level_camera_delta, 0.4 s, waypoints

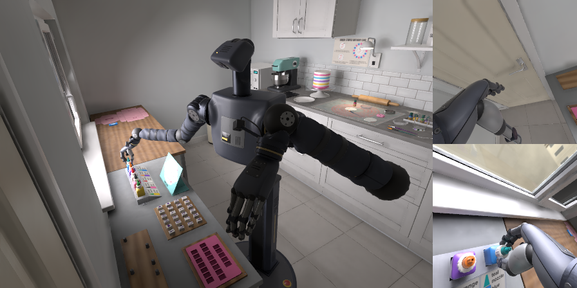R -633 757 1390, 0 100 0, -97 0 22, 22, tips 15 28 124, 24 66 125, 5 65 125, -10 40 61, -21 39 55. L 44 386 425, 0 100 0, 67 0 74, 96, tips 15 12 123, 21 -106 124, 4 -106 125, -13 -107 122, -28 -104 102. Base. Camera 860, -3 44 90, 100 7 0

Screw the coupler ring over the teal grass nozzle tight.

R499500500500594499485t502518495i499490497m500492497r500501495l500501497 L500500500 B500500500
